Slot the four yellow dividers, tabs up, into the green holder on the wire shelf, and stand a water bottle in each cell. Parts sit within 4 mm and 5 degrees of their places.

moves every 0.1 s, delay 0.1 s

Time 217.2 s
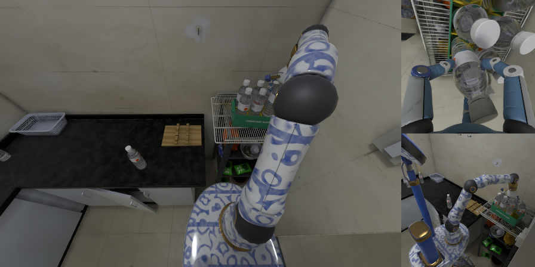C551 R589601387511597524539474588056t500464647i532518647m470518646e543542301 E500552

R500521499
R499515499
R499511499
R500505499
R500500499
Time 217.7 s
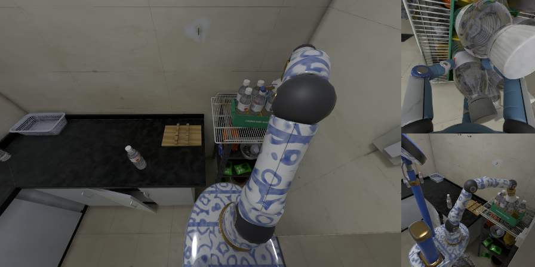C551 R589611387511597524539474588056t500464647i532518647m470518646e543542301 E500552

hold
hold
R500500500t500505499i492496498m507496498
R500501500t500501500i499500500m501500500
R500501499t500499500i501501500m499501500
Rt500498500i501501500m499501500
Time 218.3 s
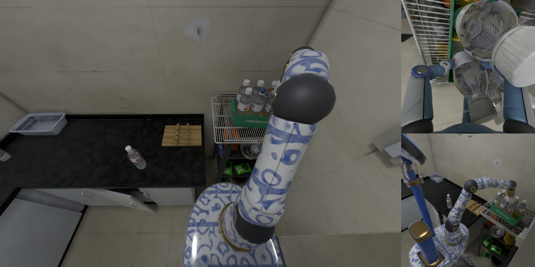C551 R589612387511597524539474588057t500464647i532519647m469518646e543542301 E500552

R500497499t500498500i501501500m499501500
R500491500t500497500i502501500m498501500
R500480500t500492500i507504500m493504500
R500469500
R499460500i504502500
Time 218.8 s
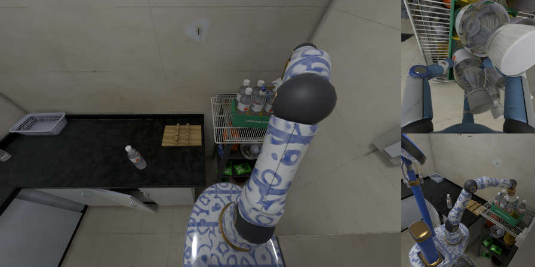C551 R589606387511596524539474588069t500457647i538522647m464521647e543542300 E500552

R497455500500499500500m498501500
R489460499500496500500
R479469497500494501500
R465479494500493501500
R453487492501492500500
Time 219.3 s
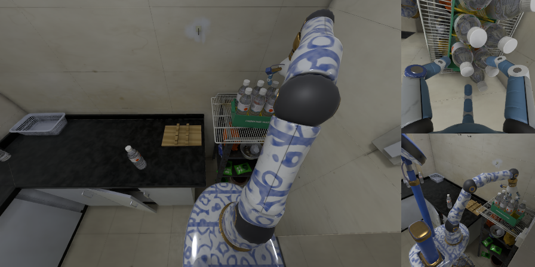C551 R584588386510596525534474590076t500454647i540523647m461523647e542541299 E500552

R446494491501492500500
R444499491500493500500
R445504491500493501500
R445508491500493501500
R446510491500493501500
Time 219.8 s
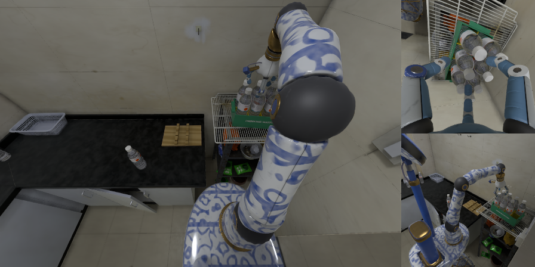C551 R554585381506596527521472594076t500454647i540523647m461523647e534534284 E500552

R446512491500492500500
R447513491500492501500
R448515490500493501500
R447517490501493501500
R449518490501492500500
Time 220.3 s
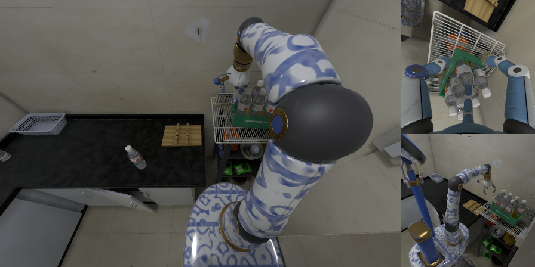C551 R529592377502596528509472595076t500454647i540523647m461523647e531533278 E500552

R449520489500491501500
R450522489500491501500
R451523490500491501500
R451524490501491500500
R452524489501491501500
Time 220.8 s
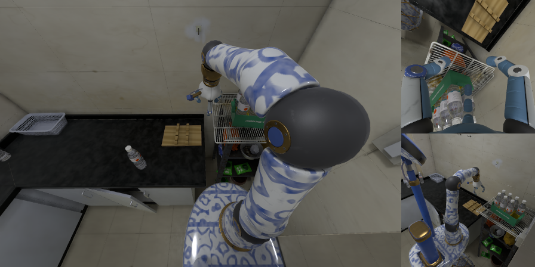C551 R502603371498596529495471595076t500454647i540523647m461523647e528533277 E500552

R452525489501491501500
R452526489500491501500
R452526489501491500500
R452525488501491500500
R452524487501491501500
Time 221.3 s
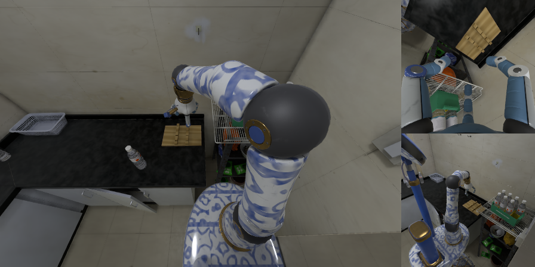C551 R473618365493595530478469592076t500454647i540523647m461523647e520535282 E500552

R452524488501491501500
R451523488501491501500
R451522488500491501500
R450520487500491501500
R449520487501491501500
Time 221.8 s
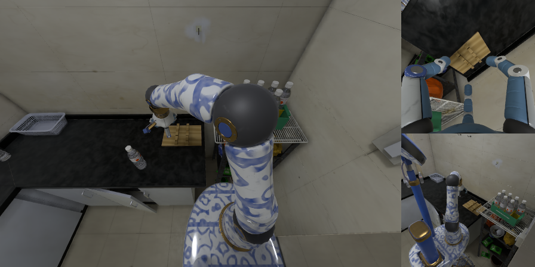C551 R447630359487595529463468587076t500454647i540523647m461523647e508540290 E500552

R450519487501491501500
R450518487501492501500
R450517487501492500500
R448517487501492500500
R449516488501493501500
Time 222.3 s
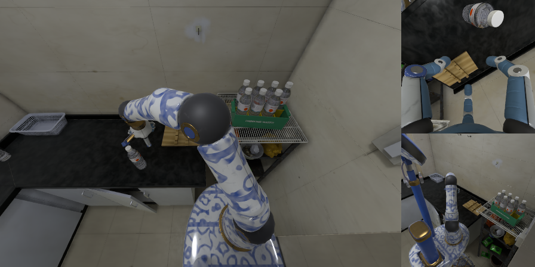C551 R422639353483594528452467581076t500454647i540523647m461523647e495548294 E500552

R454514489501494501500
R460512491501496501500
R470509494500497501500
R480506496500498501500
R490503498
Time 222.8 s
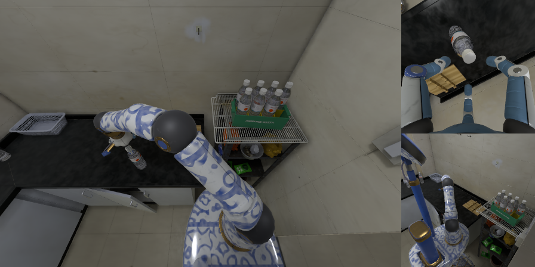C551 R399647347481594527444467576076t500454647i540523647m461523647e480561297 E500552

hold
R500500500
hold
hold
R501505501t500498500i502501500m498501500
R501511501
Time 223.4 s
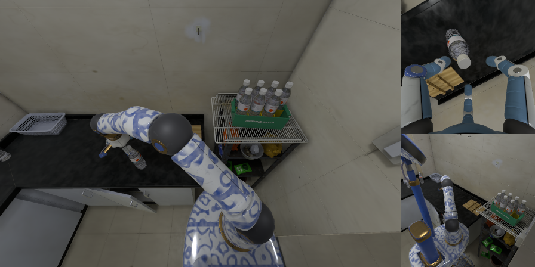C551 R397647347480594527444466576076t500454647i540523647m461523647e479562297 E500552

R500522502
R500532502
R500538501
R500539500
R501534499
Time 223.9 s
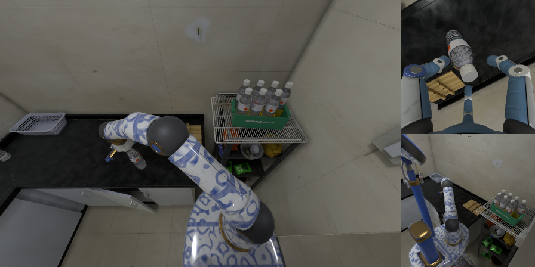C551 R397662348480594527444466576079t500452647i542524647m459524647e474568299 E500552

R501527499
R500519500
R500514500
hold
R501502500
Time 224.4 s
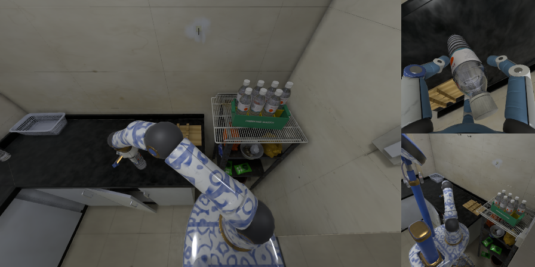C551 R397674347480594527444466575079t500452647i542524647m459524647e472573300 E500552

hold
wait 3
Rt500505500i496497500m504497500
hold
Rt500505500i496497500m504497500
Rt500505500i495497500m504498500
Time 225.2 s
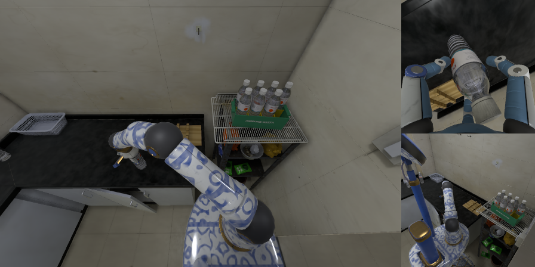C551 R397674348480594527444466575073t500456647i539523647m461522647e472573300 E500552

Rt500505500i495497500m505498500
Rt500506500i495498500m505498500
Rt500501500i495497500m505497500
Ri499500500m504497500
R500500500m505497500
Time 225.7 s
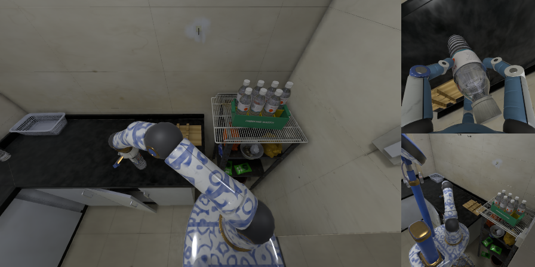C551 R397674347480594527444466575061t500461647i534520647m467519647e472573300 E500552

Rt500504499i495498499m503499499
Rt500509498i489494497m507496498
Rt500513497i484491495m512493496
R500496500t500513497i484490495m514492496
R500490500m514492495
R501479501501501501500
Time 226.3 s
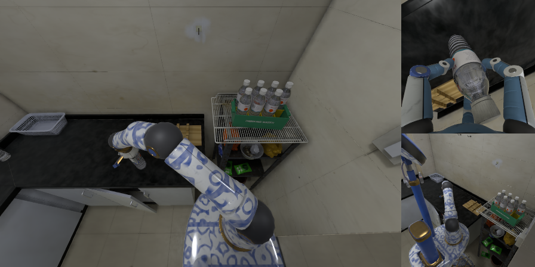C551 R397673347480594527444466576057t500462647i532518647m470517647e472572300 E500552

R504467502501502500500i485492495
R510456505500503500500
R517451510499505500500
R525451514499505500500
R530453517500506500500
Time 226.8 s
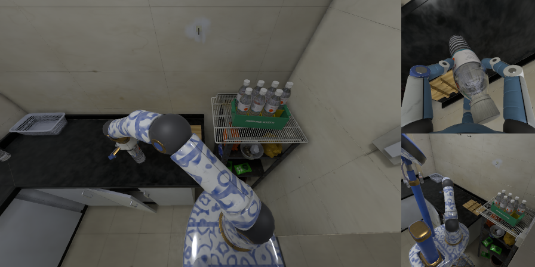C551 R402655350481594528448466579056t500462647i532518647m470517646e478564298 E500552

R533455518500506500500
R535458518499506500500
R537460518499505499500
R539462519500505499500
R541463519500506500500
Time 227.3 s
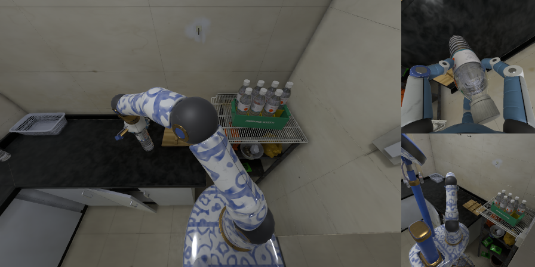C551 R423631361484594529457467584056t500462647i532518646m470517646e495549296 E500552

R542465519499506500500
R544467518499506499500
R545469517500506499500
R547471516500507500500
R549473515499507500500
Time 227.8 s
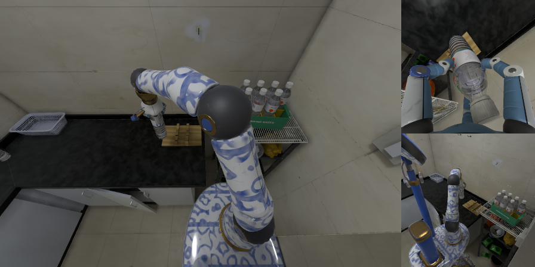C551 R446615371487594530467467588056t500462647i532518646m470517646e508542293 E500552

R550477513499508500500
R551481510499508499500
R554484507499508499500
R555487505500508499500
R555491503500509500500
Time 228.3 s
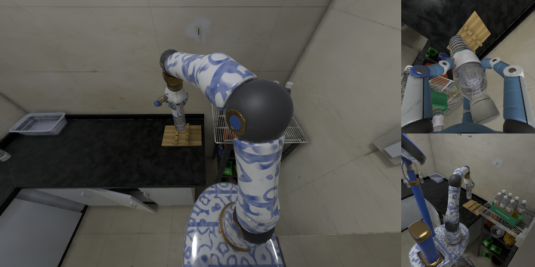C551 R474607375492595530480469593056t500462647i532518646m470517646e519536287 E500552

R556494501499509500500
R556495499499509499500
R556496496499509499500
R556497494499508499500
R556497493499508500500
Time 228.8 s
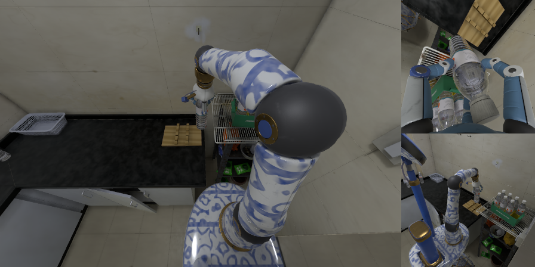C551 R501605375496595530493470595056t500462647i532518646m470517646e526534280 E500552

R556496493499508500500
R555495491499508499500
R554494491499508499500
R554492491500507499500
R555490491500507499500
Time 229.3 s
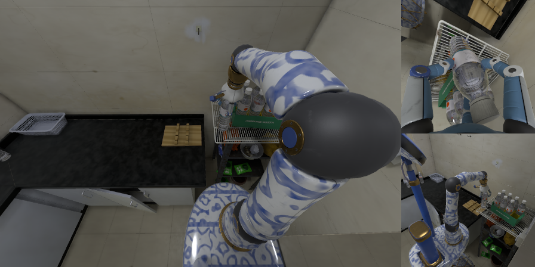C551 R533603370501596529508471595056t500462647i532518646m470517646e533532272 E500552

R555487491499507500500
R554486491499506500500
R553485492499506499500
R553483493500506499500
R554482494500506499500
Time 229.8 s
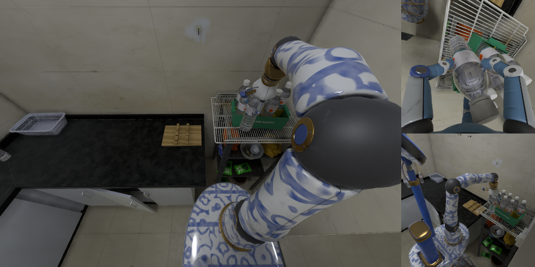C551 R559597366504596528518472594056t500462647i532518646m470517646e535532270 E500552

R554481496499506499500
R553480498499506500500
R553480501500506500500
R553479504500506499500
R550479510500506499500
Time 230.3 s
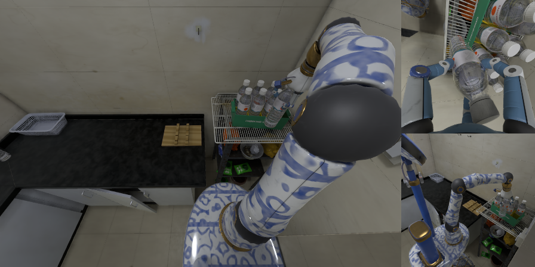C551 R590587366507596526528473592056t500462647i532518646m470517646e541534282 E500552

R547480518500507499500
R538485526500506499500
R527488530500505499500
R515492529500504499500
R506495524
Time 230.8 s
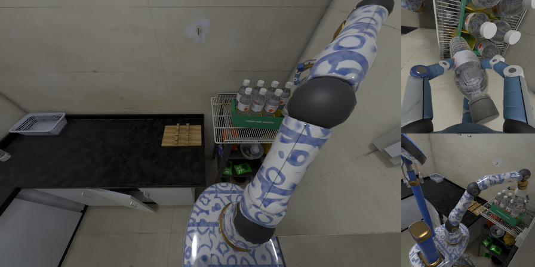C551 R608580378510597524537475589056t500462647i532518646m470517646e553545303 E500552

R501497516
R500498507
hold
hold
hold
